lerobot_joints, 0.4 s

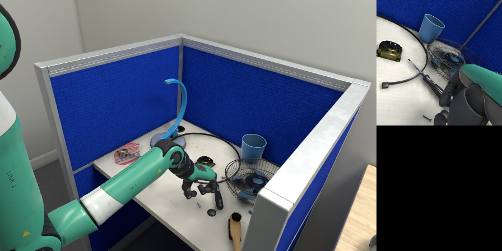R joints -39 -8 111 -14 -69 21, 466 275 61, 1 -1 -100, 95 31 0, 6, tips 24 39 134, 27 77 135, 8 54 93. Camera 340 -354 751, 10 84 -53, 100 -8 6
{"j1.pos": -38.6, "j2.pos": -8.0, "j3.pos": 111.5, "j4.pos": -13.5, "j5.pos": -68.7, "j6.pos": 21.2, "grip.pos": 5, "thumb_x.pos": 24.2, "thumb_y.pos": 39.5, "thumb_z.pos": 133.6, "index_x.pos": 26.5, "index_y.pos": 76.8, "index_z.pos": 135.1, "middle_x.pos": 8.0, "middle_y.pos": 54.2, "middle_z.pos": 92.8}

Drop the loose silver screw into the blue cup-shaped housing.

{"j1.pos": -38.0, "j2.pos": -7.6, "j3.pos": 110.4, "j4.pos": -13.3, "j5.pos": -68.1, "j6.pos": 21.9, "grip.pos": 5, "thumb_x.pos": 24.1, "thumb_y.pos": 39.5, "thumb_z.pos": 133.6, "index_x.pos": 26.5, "index_y.pos": 77.0, "index_z.pos": 135.1, "middle_x.pos": 8.0, "middle_y.pos": 54.2, "middle_z.pos": 92.9}
